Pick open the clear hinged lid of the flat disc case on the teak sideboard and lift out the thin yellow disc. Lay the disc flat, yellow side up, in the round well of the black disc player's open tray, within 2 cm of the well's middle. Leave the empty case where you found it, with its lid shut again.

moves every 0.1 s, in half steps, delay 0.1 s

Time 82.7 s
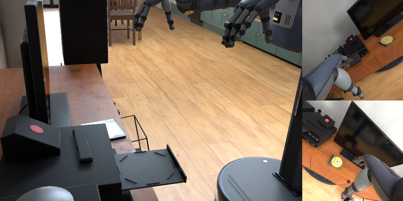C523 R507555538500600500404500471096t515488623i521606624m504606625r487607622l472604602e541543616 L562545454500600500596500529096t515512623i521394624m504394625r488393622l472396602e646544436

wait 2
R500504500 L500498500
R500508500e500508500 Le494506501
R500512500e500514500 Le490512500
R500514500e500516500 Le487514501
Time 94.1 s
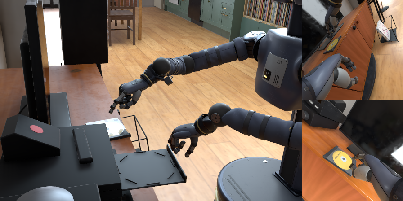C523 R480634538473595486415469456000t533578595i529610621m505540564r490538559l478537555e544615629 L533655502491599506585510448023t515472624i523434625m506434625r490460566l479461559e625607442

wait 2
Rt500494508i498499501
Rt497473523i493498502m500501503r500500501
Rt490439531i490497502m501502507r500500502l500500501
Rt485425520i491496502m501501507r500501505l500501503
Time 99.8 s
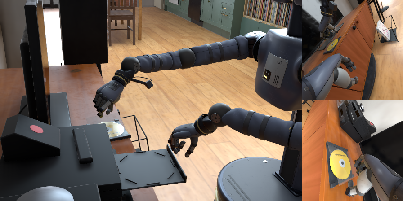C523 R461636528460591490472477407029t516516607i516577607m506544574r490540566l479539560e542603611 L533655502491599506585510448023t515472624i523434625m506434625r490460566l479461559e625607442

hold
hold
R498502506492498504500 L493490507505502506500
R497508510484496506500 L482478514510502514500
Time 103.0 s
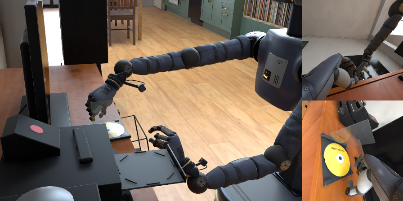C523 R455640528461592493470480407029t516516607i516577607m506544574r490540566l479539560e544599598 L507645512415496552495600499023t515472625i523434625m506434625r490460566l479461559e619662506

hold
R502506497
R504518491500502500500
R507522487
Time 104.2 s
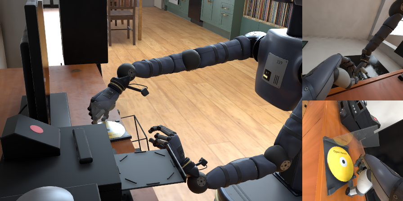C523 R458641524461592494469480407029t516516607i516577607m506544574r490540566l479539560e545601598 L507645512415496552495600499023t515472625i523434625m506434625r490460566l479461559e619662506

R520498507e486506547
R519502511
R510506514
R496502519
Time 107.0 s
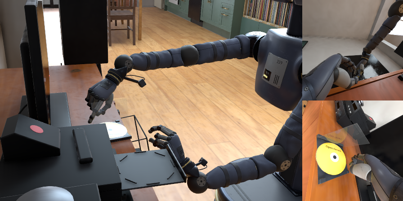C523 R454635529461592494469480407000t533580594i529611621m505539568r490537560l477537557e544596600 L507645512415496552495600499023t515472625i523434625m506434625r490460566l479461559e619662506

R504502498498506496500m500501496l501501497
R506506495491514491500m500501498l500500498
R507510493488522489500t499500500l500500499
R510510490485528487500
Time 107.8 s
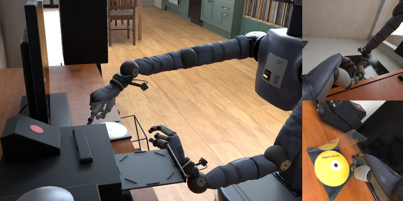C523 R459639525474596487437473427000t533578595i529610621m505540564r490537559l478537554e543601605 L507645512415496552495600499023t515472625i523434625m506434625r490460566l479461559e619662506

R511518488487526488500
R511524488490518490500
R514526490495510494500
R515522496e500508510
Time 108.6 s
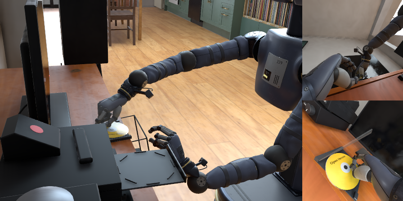C523 R466646524479596483425472440000t533578595i529610621m505540564r490537559l478537554e542606611 L507645512415496552495600499023t515472625i523434625m506434625r490460566l479461559e619662506

R511492508 L499500502
R500486507 L494500505
R492476521 L485498507
R486466547 L479498509
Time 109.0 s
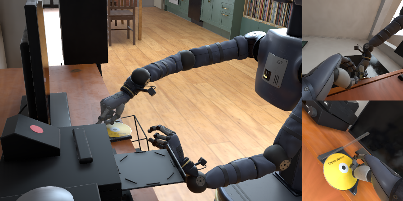C523 R467643526479596483425472440000t533578595i529610621m505540564r490537559l478537554e542605615 L506645512415496552495600499023t515472625i523434625m506434625r490460566l479461559e618662507

R484464574 L475498514
R484468592e496486581 L472498515
R485472603e500486589 L473498513
R486474608e506490591 L473498513e478486489
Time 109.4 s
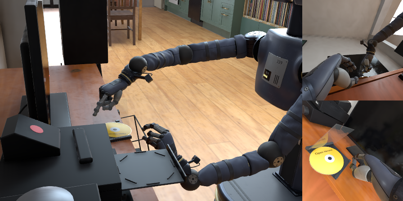C523 R463636546478596483425472440000t533578595i529610621m505540564r490537559l478537554e541602632 L500644515415496552495600499023t515472625i523434625m506434625r490460566l479461559e612658508

R488476602 L479500509e483488486
R490478589 L487498505
R494486560 L492500504
R497496525
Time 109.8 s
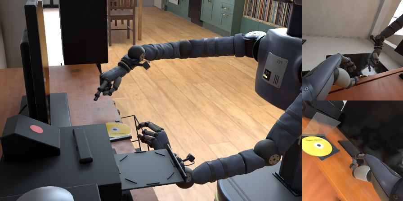C523 R461632565478596483425472440000t533578595i529610621m505540564r490537559l478537554e543601647 L496644517415496552495600499023t515472625i523434625m506434625r490460566l479461559e609656506

L500500500
hold
hold
L494498505500496500500
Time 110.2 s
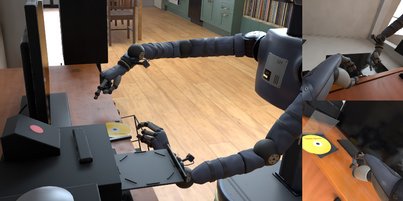C523 R461632565479596483425473440000t533578595i529610621m505540564r490537559l478537554e543601647 L496644517415496552495600499023t515472625i523434625m506434625r490460566l479461559e609656506

L485498511500490500500e498500506
L478498516500488500500e493498503
L474500516500490500500e487492501
L475500514500494500500e480486500
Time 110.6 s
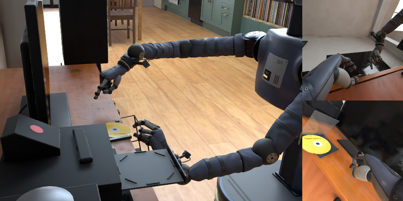C523 R461632565479596483425473440000t533578595i529610621m505540564r490537559l478537554e543601647 L492644520411496545495600498023t515472625i523434625m506434625r490460566l479461559e607655507

L476500510e477482498
L480498508e478482496
L484498506e482486497
L489500505e490490497
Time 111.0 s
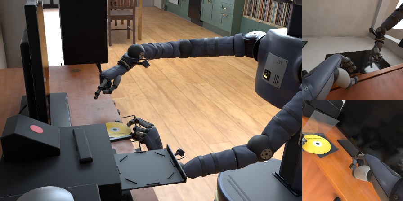C523 R461632565479596483425473440000t533578595i529610621m505540564r490537559l478537554e543601647 L487644522411496545495600498023t515472625i523434625m506434625r490460566l479461559e602652507

hold
hold
Lt499499500m500501500
Lt499495500i500504500m500505500
hold
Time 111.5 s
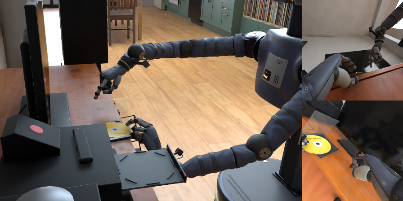C523 R461632565479596483425473440000t533578595i529610621m505540564r490537559l478537554e543601647 L487644522411497545495600498020t516471625i523435625m506436625r490460566l479461559e602651506

Lt499495500i500504500m500505500
L500498500t499495500i500505500m500505500
Lt499495500m500505500
Lt499495500i500505500m500505500
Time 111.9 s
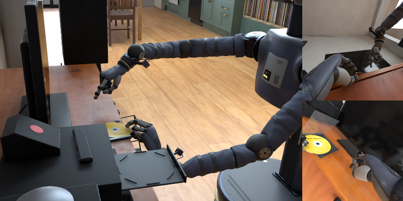C523 R461632565479596483425473440000t533578595i529610621m505540564r490537559l478537554e543601647 L487644522411497545495600498008t516464625i523441625m506443625r490460566l479461559e602651507

Lt499495500i500505500m500505500
Lt499494500i500505500m500505500
Li500505500
Lt499495498i500501499m500502499
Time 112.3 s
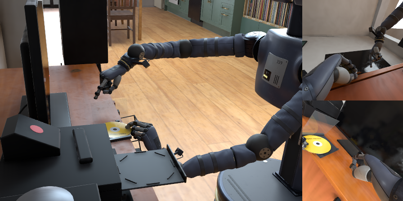C523 R461632565479596483425473440000t533578595i529610621m505540564r490537559l478537554e543601647 L487644522411496545495600498000t516461626i524446626m506447626r490460566l479461559e602651507

Lt500489495i499503498m500504497r500500498l500500498
Lt500487495i499504498m500505497r500500497l501500497
Lt500489496m500505497r500500497
Li499505498m500506497r500500497l501499497
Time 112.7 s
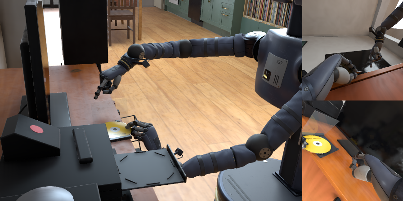C523 R461632565479596483425473440000t533578595i529610621m505540564r490537559l478537554e543601647 L487644522411496544495600498000t516459624i524446625m506447625r490460563l479461557e602651506

Lr500500497
Lm499506497r500500497l500500498
Lr500500497l500500498
hold
Lt501489496r500499497l500499498
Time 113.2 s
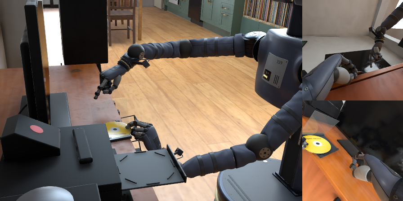C523 R461632565479596483425473440000t533578595i529610621m505540564r490537559l478537554e543601647 L487644522411496545495600498000t516459624i524447625m506447625r490460559l479460553e602651506

L500498500503500502500
L500496500509500504500
L500494500515500506500r499499499l500499499e489490505
L500490500517500507500
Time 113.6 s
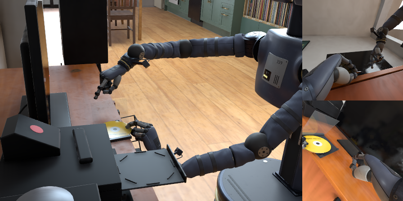C523 R461632565479596483425473440000t533578595i529610621m505540564r490537559l478537554e543601647 L487643522411491544492600505000t516459624i524447625m506447625r490459557l478459552e600650507

L498490506514500508500
L497490515509500504500r500498499
L499486519500500500500e509508501
L505482523492500497500e527522493
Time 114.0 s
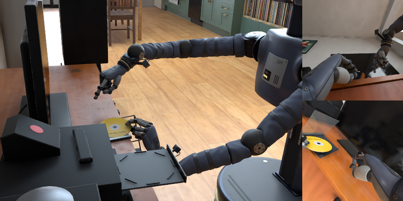C523 R461632565479596483425473440000t533578595i529610621m505540564r490537559l478537554e543601647 L486640525411485543489599511000t516459624i524446625m506448625r490457556l478458551e599649509

L514478525487500493500e541532487
L521476525486500492500
L519482518488500496500
hold
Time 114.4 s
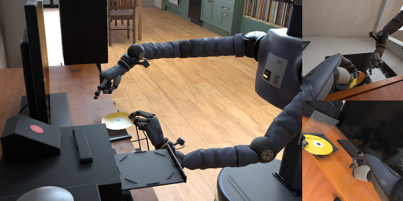C523 R461632565479596483425472440000t533578595i529610621m505540564r490537559l478537554e543601647 L490636530411494544494600502000t516459624i524446625m506448625r490457556l478458551e607655507

hold
L500500500500500500500
hold
hold
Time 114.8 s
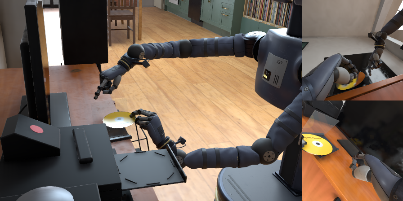C523 R461632565479596483425473440000t533578595i529610621m505540564r490537559l478537554e543601647 L490636530411494544494600501000t516459624i524446625m506448625r490457556l478458551e607656507

L509498501500498497500
L520492507
L537484514497496493500e549532518
L554474517495492489500e570542526
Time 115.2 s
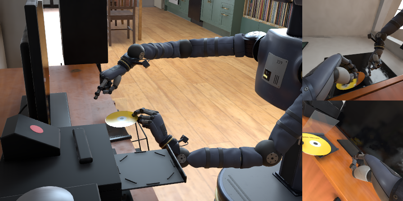C523 R461632565479596483425473440000t533578595i529610621m505540564r490537559l478537554e543601647 L494634532410497543497600500000t516459624i524446625m506448625r490457556l478458551e614660509

L565468512495488489500i499506498e579540517
L565464505495486489500i499505498e575530502
L557460489495480489500
L543456467499474492500
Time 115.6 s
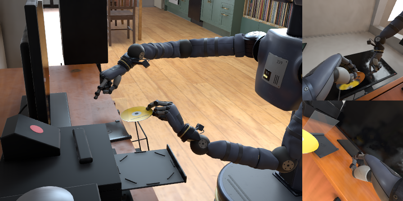C523 R461632565479596483425473440000t533578595i529610621m505540564r490537559l478537554e543601647 L508627532405507531507600496000t516459624i524446625m506448625r490457556l478458551e630667510

L533454450500470493500
L528454444500466493500
L526454440500464493500
L524454439500464493500t501489496i498506498
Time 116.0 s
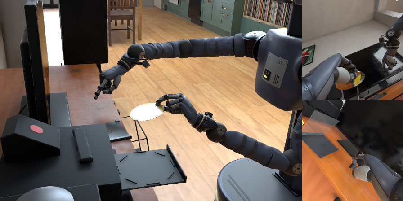C523 R461632565479596483425473440000t533578595i529610621m505540564r490537559l478537554e543601647 L514617518401513507513599499000t516459624i524446625m506448625r490457556l478458551e637668509

L524454439500466493500e504498478
L524456439499466494500t501488496e497494459
L521460434500464497500t501490497i499506498e492490450
L517466428500464497500e488486447
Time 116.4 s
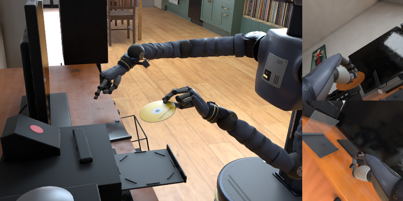C523 R461632565479596483425473440000t533578595i529610621m505540564r490537559l478537554e543601647 L519608503404518481518598503000t516459624i523446625m506448625r490457556l478458551e636667500

L513476421499466502500t501489496e490486459
L507484411497466505500e494490471
L504490405495466507500e491494489
L504492405497466508500e488498506
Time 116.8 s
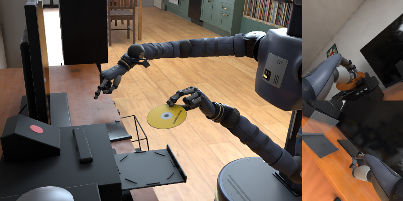C523 R461632565479596483425473440000t533578595i529610621m505540564r490537559l478537554e543601647 L521604483411515456514599506000t516458624i523446625m506448625r490457556l478458551e635665493

L504494405497466508500e485496497
L502494405494466508500e481492489
L495494408494468508500
L482498416494468508500
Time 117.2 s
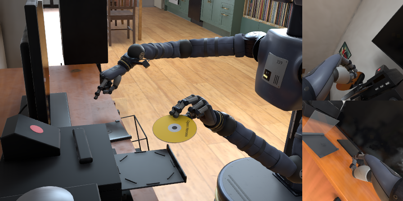C523 R461632565479596483425473440000t533578595i529610621m505540564r490537559l478537554e543601647 L522602461425508435506600505000t516458624i523446625m506448625r490457556l478458551e630663492

L464504427494470508500
L444510438493474507500
L432514447493478507500
L431514456493482507500
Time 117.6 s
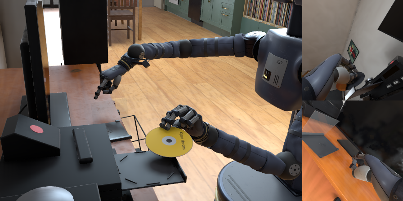C523 R461632565479596483425473440000t533578595i529610621m505540564r490537559l478537554e543601647 L511604446439500421500600500000t516458624i523446625m506448625r490457556l478458551e617656488

L441514465494486505500t501487495i499507497
L451516472496492502500t501486495i498508497m500507497
L464514482497498500500t502485494
L477508488m499507496
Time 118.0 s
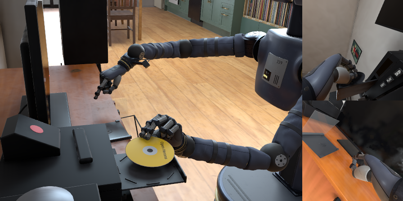C523 R461632565479596483425473440000t533578595i529610621m505540564r490537559l478537554e543601647 L500607439445495417497600496000t517458624i523446625m507448625r490457556l478458551e605647486

L487504493t501488495i499507497m499506497
Lt501490497i499506498m499505498
L500500500m500504498
Le503498492
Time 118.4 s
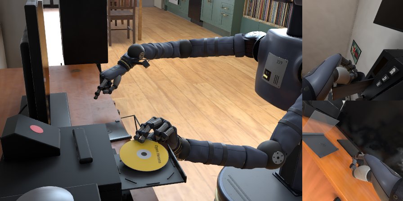C523 R461632565479596483425473440000t533578595i529610621m505540564r490537559l478537554e543601647 L498607438445495417497600496000t517459625i523446625m506448625r490457556l478458551e604646486

hold
hold
L500500500
L500506500t501482492i498510495m499508495r500500501
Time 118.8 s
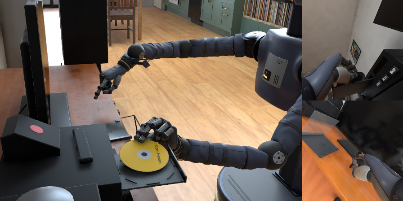C523 R461632565479596483425473440000t533578595i529610621m505540564r490537559l478537554e543601647 L498607438445495417497600496000t517459625i523446626m507448625r490457556l478458551e604646485

L498514499t503472486i497515493m498513492
L498516499t503470484i497516492m498514491
L498514499m497514492
L500512500t502470484i494515493r500500499
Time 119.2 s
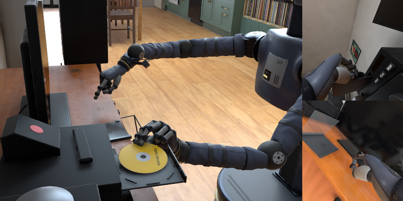C523 R461632565479596483425473440000t533578595i529610621m505540564r490537559l478537554e543601647 L498610438445495417497600496000t517458624i528449624m507448625r490457557l478458551e604646485

L500508500t503469484i492512495
hold
Lt503476489i498511495m498511494
Lt501492497i500504498m499504498
Lt500501500i501499500m500499500
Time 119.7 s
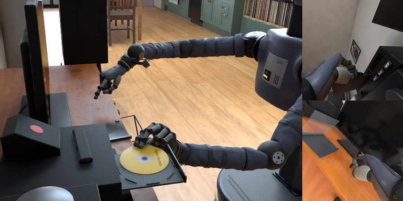C523 R461632565479596483425473440000t533578595i529610621m505540564r490537559l478537554e543601647 L498612438445495417497600496000t517458624i524447625m508448625r490457556l478458551e604646485

L500500500t499502500i500498500m500498500
Lt499503500i500497500m500497500
Lt500503500i500496500m500496500
Lt499511500i500489500m500489500r500502504l500502504
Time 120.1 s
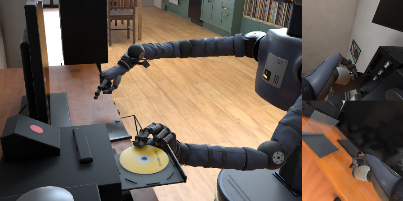C523 R461632565479596483425473440000t533578595i529610621m505540564r490537559l478537554e543601647 L498612438445495417497600496003t516462624i524444625m508444625r490457556l478458551e604646485

Li500491500m499490500r500501504l500501503
Lr500502507l501502506
hold
Lr500501505l501501504
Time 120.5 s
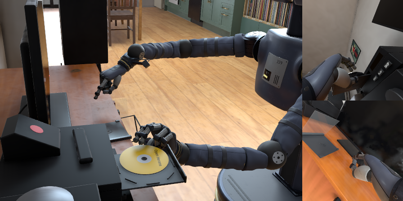C523 R461632565479596483425473440000t533578595i529610621m505540564r490537559l478537554e543601647 L498612438445495417497600496022t515472624i524435625m507434625r490460563l479461557e604646485

Lr500500502
Lr500500502
Ll500500501
hold
R503496495 L499500502
R515484476499506502500 L496502512
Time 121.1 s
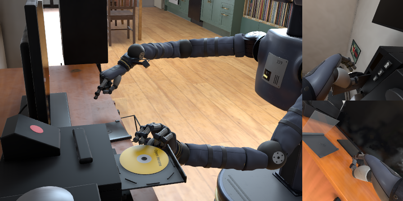C523 R461631565479596483425473440000t533578595i529610621m505540564r490537559l478537554e543601647 L498612438445495417497600496023t515472624i524435625m507434625r490460566l479461560e604646485

R528468454499510502500 L493504524
R541454436499512502500 L491508530502500497500
R546448425499516502500 L489508529507500493500
R549446422499516502500e487472449 L495510521518500488500
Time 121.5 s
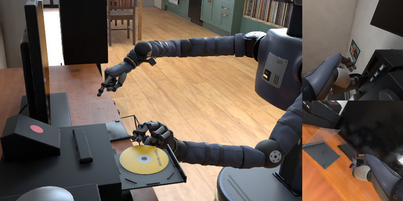C523 R469622552476596484420471448000t533578595i529610621m505540564r490537559l478537554e541598640 L496613444445498417499600498023t515472624i524435625m507434625r490460566l479461560e603647490

R549446422500516503500e489468443 L501512508527498483500
R549448422500516503500e491470434 L506508499528498481500e505514528
R546456422499514502500e494474429 L507502493530500482500e504506515
R542476424500508500500e499482433 L508498486531500481500e499502509
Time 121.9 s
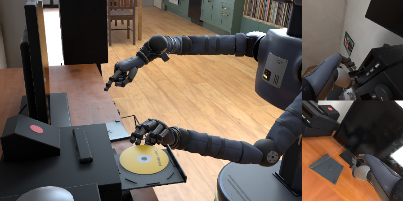C523 R479611534472595486415469458000t533578595i529610621m505540564r490537559l478537554e539591626 L497616444447524419513597520023t515472624i524435625m507434625r490460566l479461560e604650496

R537496428e501492437 L507492483530500479500e493496503
R528508437e505500445 L508490479523500485500e492492494
R524514446e505504455 L507492476515500489500e497490488
R517528463e504512471 L507494476509500494500e500492480
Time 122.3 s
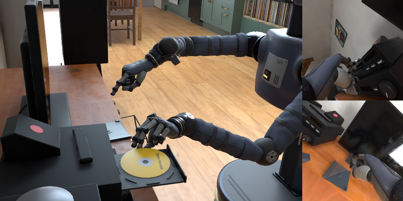C523 R486612520473595487414469459000t533578595i529610621m505540564r490537559l478537554e540591614 L498615440451544425524590537023t515472624i524435625m507434625r490460566l479461560e602649495

R510536480e502516487 L506496477e505494476
R500532500 L507500476m499498502e509496474
R495522511 L509502474500498500500m499496503e509496474
R490514520 L511498478m499494503e506496477
